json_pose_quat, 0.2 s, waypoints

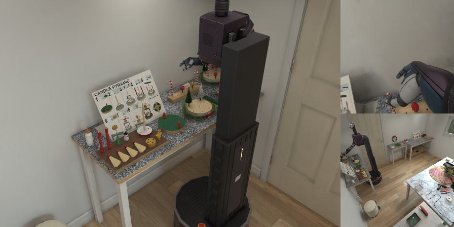R 457 -158 1030, 34 77 -53, 91 -41 -1, 32, tips 13 8 105, 13 70 105, 6 36 62, -8 34 55, -18 33 50. Base. Camera -874 1145 1949, 61 -55 -57, -67 -74 -1
{"arm": {"position": [0.457, -0.158, 1.030], "rotation": [0.266, -0.736, -0.475, -0.403], "gripper": 0.032, "thumb": [0.013, 0.008, 0.105], "index": [0.013, 0.070, 0.105], "middle": [0.006, 0.036, 0.062], "ring": [-0.008, 0.034, 0.055], "little": [-0.018, 0.033, 0.050]}, "base": [0.000, 0.000, 0.000]}

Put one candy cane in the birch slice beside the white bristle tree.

{"arm": {"position": [0.477, -0.150, 1.003], "rotation": [0.260, -0.722, -0.538, -0.348], "gripper": 0.033, "index": [0.013, 0.071, 0.105], "little": [-0.018, 0.033, 0.049]}}
